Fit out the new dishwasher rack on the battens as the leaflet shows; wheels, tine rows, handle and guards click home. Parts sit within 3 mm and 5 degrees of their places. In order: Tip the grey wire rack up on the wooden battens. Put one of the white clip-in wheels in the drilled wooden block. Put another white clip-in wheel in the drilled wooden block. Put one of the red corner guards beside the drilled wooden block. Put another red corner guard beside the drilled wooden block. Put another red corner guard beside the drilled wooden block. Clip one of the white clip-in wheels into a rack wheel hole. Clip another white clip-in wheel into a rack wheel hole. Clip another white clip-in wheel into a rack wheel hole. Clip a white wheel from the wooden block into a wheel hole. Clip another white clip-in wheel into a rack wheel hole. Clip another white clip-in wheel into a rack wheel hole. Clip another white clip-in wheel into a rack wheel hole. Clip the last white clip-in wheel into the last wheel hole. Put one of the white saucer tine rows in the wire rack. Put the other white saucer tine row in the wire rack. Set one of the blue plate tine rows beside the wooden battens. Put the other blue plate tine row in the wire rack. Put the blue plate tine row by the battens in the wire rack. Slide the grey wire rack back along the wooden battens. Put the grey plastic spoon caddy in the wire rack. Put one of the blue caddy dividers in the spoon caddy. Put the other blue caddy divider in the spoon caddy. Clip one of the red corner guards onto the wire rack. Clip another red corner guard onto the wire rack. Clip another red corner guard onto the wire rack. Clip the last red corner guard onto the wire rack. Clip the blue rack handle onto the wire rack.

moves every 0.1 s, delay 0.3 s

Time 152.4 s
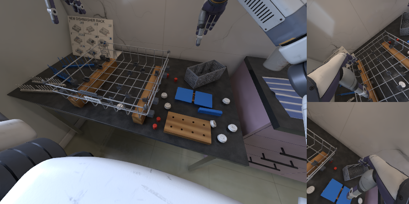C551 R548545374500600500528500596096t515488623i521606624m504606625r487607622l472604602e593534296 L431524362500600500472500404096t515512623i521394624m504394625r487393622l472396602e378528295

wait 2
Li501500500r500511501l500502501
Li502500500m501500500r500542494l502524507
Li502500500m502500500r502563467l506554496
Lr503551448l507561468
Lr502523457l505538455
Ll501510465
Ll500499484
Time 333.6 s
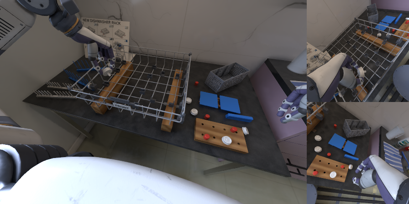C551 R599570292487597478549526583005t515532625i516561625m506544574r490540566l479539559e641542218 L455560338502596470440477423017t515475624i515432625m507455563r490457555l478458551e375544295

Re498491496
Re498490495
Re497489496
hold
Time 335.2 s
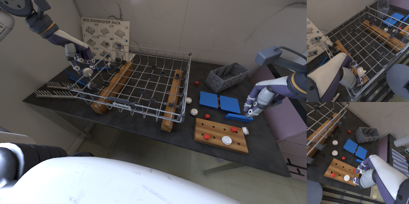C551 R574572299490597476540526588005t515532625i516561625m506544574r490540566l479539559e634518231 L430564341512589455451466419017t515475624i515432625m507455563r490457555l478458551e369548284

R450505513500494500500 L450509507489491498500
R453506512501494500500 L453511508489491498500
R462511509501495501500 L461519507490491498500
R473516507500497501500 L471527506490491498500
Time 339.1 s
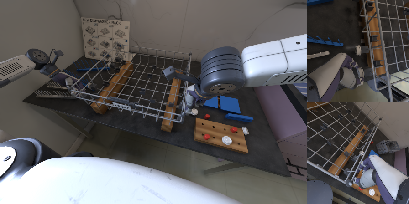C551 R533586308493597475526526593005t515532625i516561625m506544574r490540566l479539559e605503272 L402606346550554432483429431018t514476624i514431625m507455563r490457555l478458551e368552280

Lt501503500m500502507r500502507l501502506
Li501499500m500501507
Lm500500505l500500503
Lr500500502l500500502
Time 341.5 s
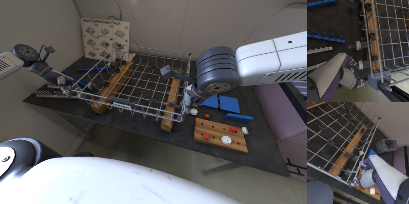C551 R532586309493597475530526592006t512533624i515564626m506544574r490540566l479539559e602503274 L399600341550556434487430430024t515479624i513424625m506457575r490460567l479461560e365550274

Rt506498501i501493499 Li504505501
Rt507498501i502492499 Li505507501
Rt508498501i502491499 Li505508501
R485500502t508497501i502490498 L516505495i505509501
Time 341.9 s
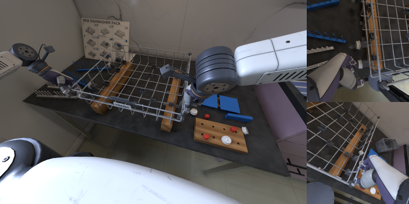C551 R532586309492597476531526592006t512534624i515565626m506544574r490540566l479539559e602503274 L399599341550558436490430429026t515480624i513421625m506457575r490460567l479461560e365550273

R488500501t508497501i502489498 L512505496i505511501
R494500499t508498500i502489497 L506506499i506512501
R501500497t508499500 L499507502i506512500
R506500497t507500500e506499493 L495506503
R508500497 L493503502i503507499
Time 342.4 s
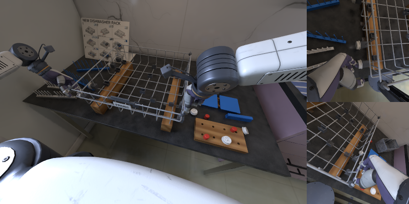C551 R532586309492597476530526592006t513532624i515563626m506544574r490540566l479539559e602503274 L399599341550558436490430429025t515480624i513422626m506457574r490460567l479461560e365550273

R507500497500498499500t502501500i500502501 L494501502i500501499
Rt496501500i499506502 Li497495500
Rt494502500i499507502 L499501501i497493500
Rt495501500 Li497495500
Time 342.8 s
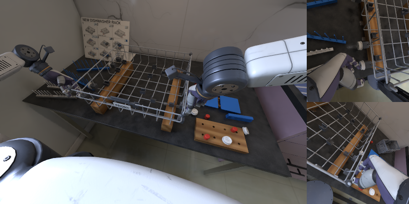C551 R535586308492597475526526593003t521531625i517554624m506544574r490540566l479539559e606503271 L397601342550554433484429431019t515480624i519433626m506457575r490460567l479461560e366551276

hold
hold
L502502502t500503500i500497500
L503505504
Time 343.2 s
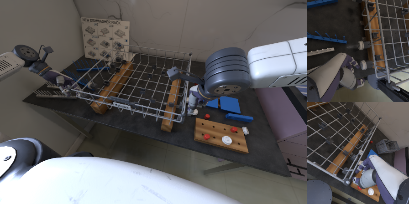C551 R536586308493597475525526593005t516532625i516560626m506544574r490540566l479539559e607503270 L396601343550554432483429431022t515479624i516428625m506457575r490460567l479461560e366551277

L504507506
L505509508
L506509508
L507508506
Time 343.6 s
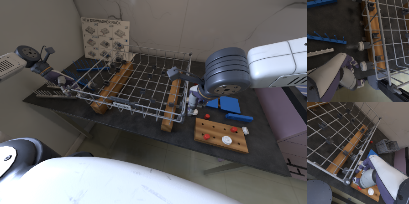C551 R536586308493597475525526593005t515532625i516561626m506544574r490540566l479539559e607503270 L397603344550554432483429431026t515482624i515425625m506457575r490460567l479461560e367551278

L508505502
L508502499
L507500499
L505500499
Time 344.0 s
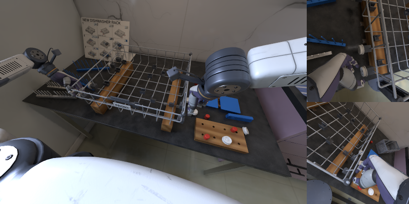C551 R536586308493597475525526593005t515532625i516561626m506544574r490540566l479539559e607503270 L399606347550554432483429432026t515482624i515424625m506457575r490460567l479461560e368552281

hold
hold
Lt500494500i500505500
hold
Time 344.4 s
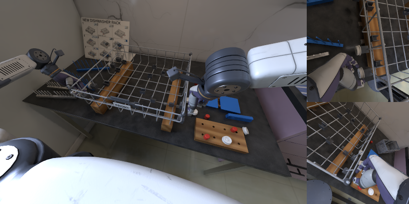C551 R536586308493597475525526593005t515532625i516561626m506544574r490540566l479539559e606503270 L402606346550554432483429431026t515482624i515424625m506457575r490460567l479461560e368552281

Li500505500
Lt500496500i500505500
Lt500501500i500505500
Li500505500
Lt500496499i500504499m500500499r500500499
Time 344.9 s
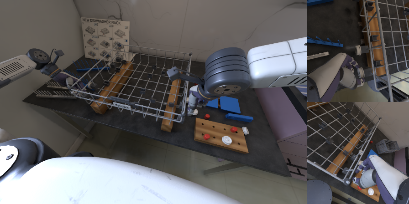C551 R536586308493597475525526593005t515532625i516561626m506544574r490540566l479539559e607503270 L402606346550554432483429431020t515478624i516428625m506457575r490460567l479461560e368552281

Lt501489498i501509498m500500497r500500497l500500498
Ll501500497
Li501509498m500500497r500500497
Lt501489498i501510497m500500497r500500497l501499497
L499499501i501511497m500500497r500500497
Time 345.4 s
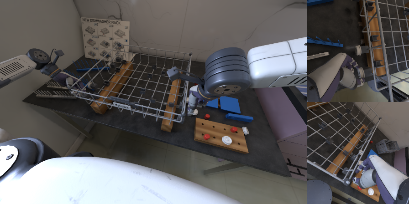C551 R536586308493597475525526593005t515532625i516561626m506544574r490540566l479539559e607503270 L402606346550554432483429431017t515477624i515432625m506457573r490460565l478460559e368552281

L498499501m500500497r500500497l500500498
L496500501m500500497r500500497l500500498
L496500502t501487497i502513497m500500497l500500498
L496499501t500485496i502515496m500500497r500499497l500499498
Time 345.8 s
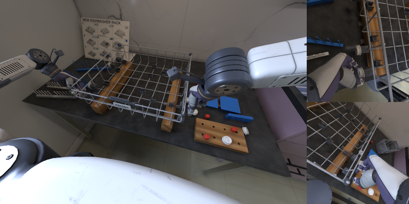C551 R536586308493597475525526593005t515532625i516561626m506544574r490540566l479539559e607503270 L402606346550554432483429432016t515476624i515432625m506457569r490460562l479460556e368552281

Lt500484496i502516495m500500497l500499498
Lt500483496i502518495m500499498l500499498
Lt500484496m500499498r499499499
R500499500 Li502517495m500499499
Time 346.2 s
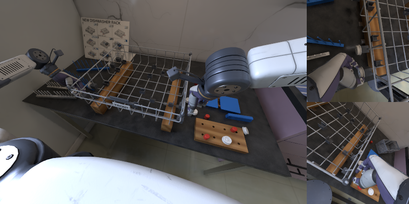C551 R536586308493597475525526593005t515532625i516561626m506544574r490540566l479539559e606503270 L401606346550553432483429432016t516475624i516432625m506457566r490460558l479459553e368552281

R501496500
R501491499 Li502518495r500499499
R502487499
R503484499
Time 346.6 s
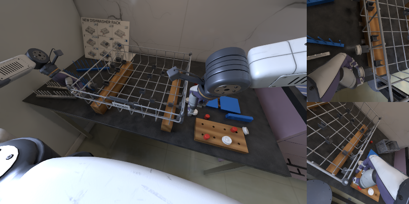C551 R536586308493597475525526593005t515532625i516561626m506544574r490540566l479539559e606503270 L401606346550554432483429431016t516475624i516432626m506455563r490458557l478458551e368552281

R503485499
R502489499
hold
hold
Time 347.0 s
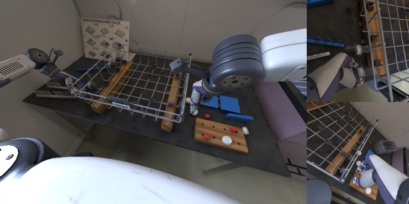C551 R537580307493597475525526593005t515532625i516561626m506544574r490540566l479539559e608502267 L401606346550554432483429431016t515475624i515432626m506455563r490458556l478458551e368552281

hold
hold
hold
R499500500
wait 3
Re502505503
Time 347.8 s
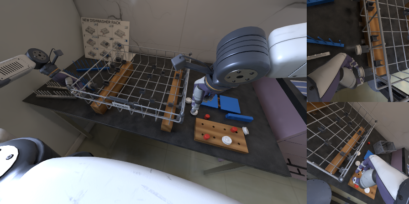C551 R537578307493597475525526593005t515532625i516561626m506544574r490540566l479539559e609501266 L401606346550554432483429431016t515475624i515432626m506455563r490458556l478458551e368552281

Re508518509
Re512528513
Re512532514
Re510534515
Re509534514 L498500500
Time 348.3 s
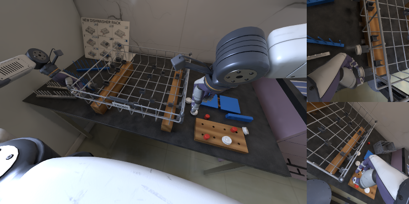C551 R537578307493597475525526593005t515532625i516561626m506544574r490540566l479539559e610505268 L401606347550554432483429431016t515474624i515432626m506455563r490458556l478458551e368552281

R499500500e505533514
Re503534514
Re501535514
Re500529511
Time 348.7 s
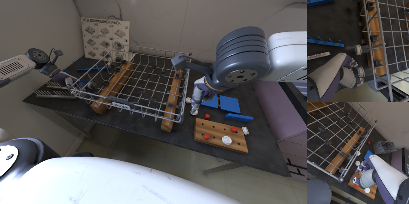C551 R537578307493597475525526593005t515532625i516561626m506544574r490540566l479539559e615519274 L401606347550554432483429431016t515475624i515432626m506455563r490458556l478458551e368552281

hold
hold
hold
R506501499500500499500t499491500i499510500 Lt500491498i501510497
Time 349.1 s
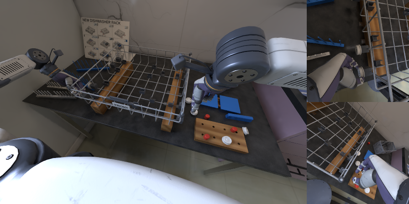C551 R537578307493597475525526593005t515532625i516561626m506544574r490540566l479539559e615533279 L401606347550554432483429431016t515475624i515432626m506455563r490458556l478458551e368552281

R515502499500501498500t499481500i499519500 Lt500499500i500501500
R527504498499501496500t500483500 Lt500502500i500498500
R538507498499501494500 L499500500t500504500i500496500
R545508498499502493500 Lt499507500i500494500m500501502r500501502l500501501
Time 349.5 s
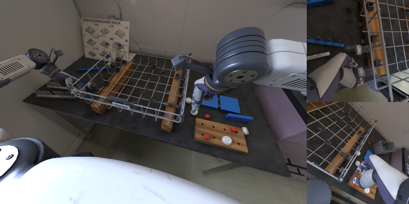C551 R538578307494597475525526593008t515530625i516563626m506544574r490540566l479539559e616534279 L401606347550554432483429431016t515475624i515432625m506455563r490458556l478458551e368552281

R548508497500502493500 Li500494500m500501506r500501504
R548507497500501492500 L498500501t500503500i500497500m500502507l501502505
R548508497499501492500 L495499501m500500506r500501506l501501504
R549508498499502492500 L491498503m500500505r500501505
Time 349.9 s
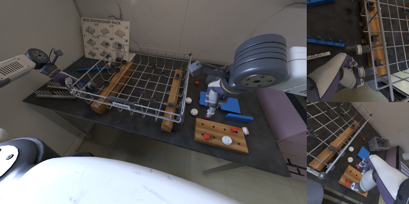C551 R553581307501597474530525592033t515514625i515580626m506544574r490540566l479539559e625536269 L401606347550554432483429431022t515479624i515427626m506456563r490458556l478459551e368552281

R549508498499502492500 L486496504m500499504r500501505l500500502
R549508497499502492500 L483492505r500500502
R548508497500501493500 L482489505r500500502l500500502
R549508498500501493500e508505467 L485489504
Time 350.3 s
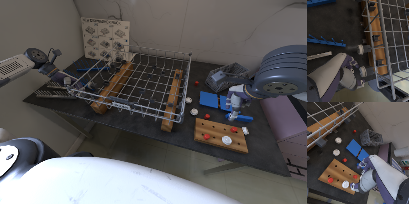C551 R575584306511596473534522591033t515513625i515580626m506544574r490540566l479539559e634541254 L398606347550554432483429431026t515482624i515424626m506457571r490460563l479460556e368552282

R548509498499502492500 L490492503l500500502
R542510498499502493500 L495496501
R535513498500501494500
R523516499500500496500
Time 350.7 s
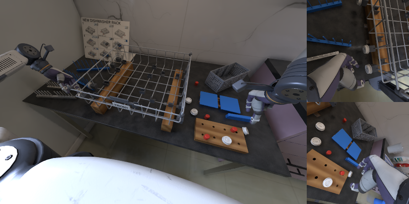C551 R597588305520594472538519590033t515513625i515580626m506544574r490540566l479539559e639544239 L391602349550554432483429431027t515482624i515424626m506456574r490460566l478460558e369552284

R512517499 L500500500
R504514500500500499500
R501510500
R499506500
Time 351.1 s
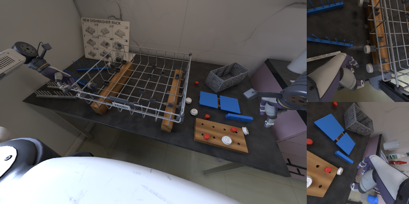C551 R611593304527592470541517589033t515513625i515580626m506544574r490540566l479539559e641547231 L390601349550554432483429431027t515482624i515424626m506456574r490460566l478461559e369552284

hold
hold
hold
hold
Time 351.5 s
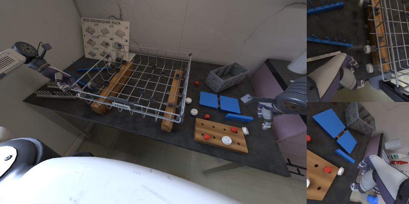C551 R613598304528591470542516589033t515513625i515580626m506544574r490540566l479539559e641549230 L390601349550554432483429431027t515482624i515424626m506456574r490460566l478461559e369552284

R500504500
R500510500500501500500
R501518500500502500500
R501523501500502500500
R500525501
R500524500501502500500
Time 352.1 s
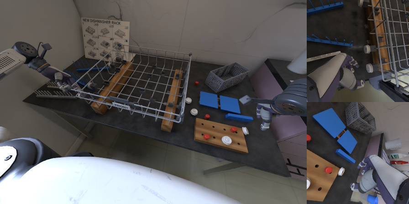C551 R613600304528591470542516589033t515513625i515580626m506544574r490540566l479539559e641549230 L390601350550554432483429431027t515482624i515424626m506456574r490460566l478461559e369552285

R501524500e500504502
R501523501500502500500e500503504
R500521501
R500518500
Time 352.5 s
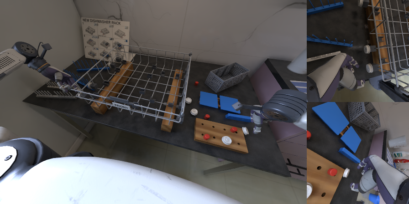C551 R613610304527591470545516588033t515513625i515580626m506544574r490540566l479539559e641553231 L390601349550554432483429431027t515482624i515424626m506456574r490460566l478461559e369552284

R500513500
R500508500
R500504500
R500501500
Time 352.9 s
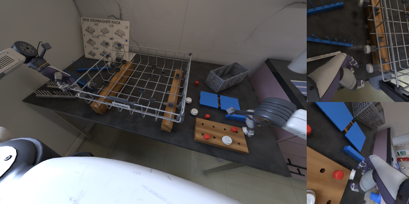C551 R613619304527591469546516587033t515513625i515580626m506544574r490540566l479539559e640554233 L390601349550554432483429431027t515482624i515424626m506456574r490460566l478460559e369552284

hold
Rt500506500i500494500
hold
Rt500506500i500494500
Rt500505500i500493500
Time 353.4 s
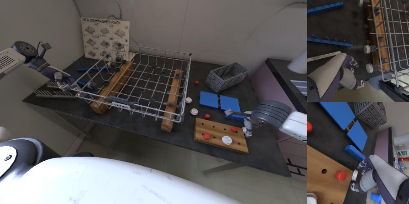C551 R613621304527591469546516587033t515513625i515580626m506544574r490540566l479539559e640555233 L390601349550554432483429431027t515482624i515424626m506456574r490460566l478461559e369552284

Rt500505500i500493500
Rt500505500i500493500
Rt500505500i501493500
Rt500503499i501495499
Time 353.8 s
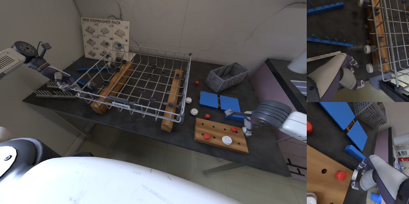C551 R613621304527591469546516587023t515520625i515573626m506544574r490540566l479539559e640555233 L390601349550554432483429431027t515482624i515424626m506456574r490460566l478461559e369552284

Rt500508498i501491497m500500498r500500498l500500499
Rt501514496i502486495m500500497r500500497l500500497
Rt501516496i502486496m500500497l501500497
Rt501516496m500500497r500500497
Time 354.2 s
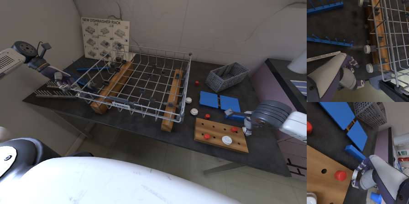C551 R613621304527591469546516587018t515523625i515568626m506544574r490540566l479539559e640555233 L390601349550554432483429431027t515482624i515424626m506456574r490460566l478460559e369552284

Rm500500497r500500497l501501498
Rm500500497l500500498
Ri502485496m500500497r500500497l500500498
Rt502515497m500500497l500500498 L500500501501500500500t500494500i500506500
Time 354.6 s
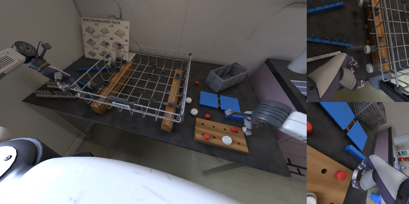C551 R613621304527591469546516587017t515523624i516566625m507544571r490540563l479539557e640555233 L390601349550554432483429431027t515482624i515424626m506456574r490460566l478461559e369552284

R500497500m500500497r500501497l500501498 L503497506503501501500t500488500i500512500
R500492500 L506493513505501502500t500488500i500513500
R500483501m500501497l500501498 L511488523509501503500t500499500i500503500
R498476503501500501500r499501498 L515485532513502504500t500494499i500507498m500500499r500500499l501500499
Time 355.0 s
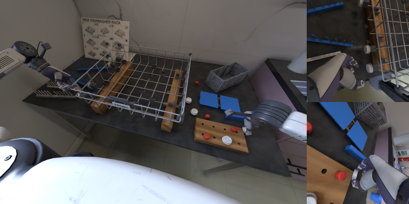C551 R613621304527591469546516587016t515524624i516567625m507544567r490540560l479540554e640555233 L390601350550554432483430431025t515481624i515425626m506456574r490460566l478460559e369552284

R495475511504499503500 L517482537516503506500t500500499i500503499m500500501r500500499l501500500
R491477521506498504500 L519480539517503506500t500494498i501508498m500500499
R486484533510497506500i501486496r500502499l500501500 L519480540517502506500t501491497i502510497m500500497r500500497l500500498
R482491542513496508500e498497517 L519481541517502506500t501488497i502512496
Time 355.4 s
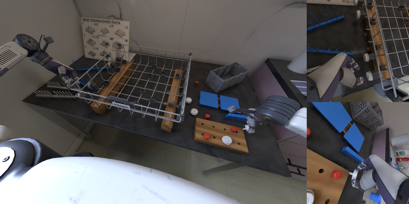C551 R613615305526592470546516587017t516524624i516567625m507545563r490541557l479541552e640553233 L394596359546564439484438423011t515472624i515436625m506456574r490460566l478461559e371552288

R481495546514495509500 L519481540517503506500t501492498i501508498m500500497r500500497l501500497
R480495547515495509500 L519481539517503505500t499507503i498492503m500500503r500500503l500501502e513493517
R480497547516495509500 L519483539517502505500t499505502i499494502m500500502r500500502l500500502
R480497547516495509500 L520485540517502506500t499506503i498491503m500500503r500500502l500500502
